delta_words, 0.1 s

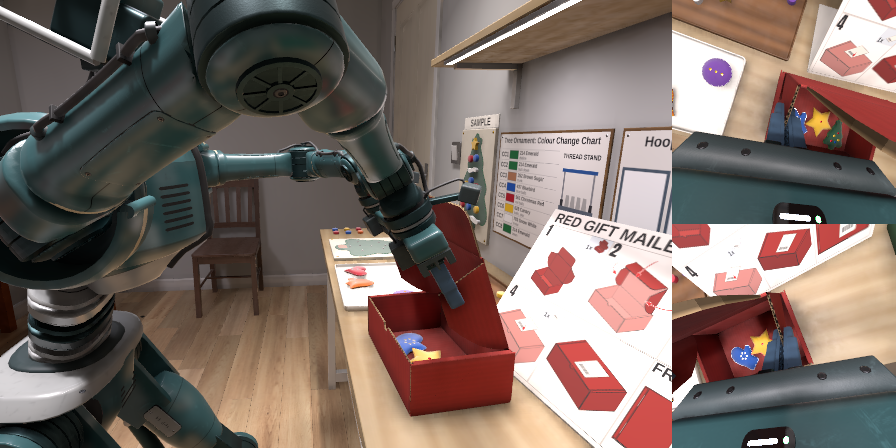R 168 223 513, 50 87 3, -1 4 -100, 2. L 144 228 725, 47 88 8, 19 -2 -98, 2. Base. Camera 398, 0 22 98, 100 1 0

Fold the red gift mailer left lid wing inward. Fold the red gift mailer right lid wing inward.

R left 14 down 18 near 4 tipnear 1 ccw 2 tipright 10 close 2 L left 15 down 15 near 1 tipaway 1 cw 3 tipright 10 close 2 B500500500
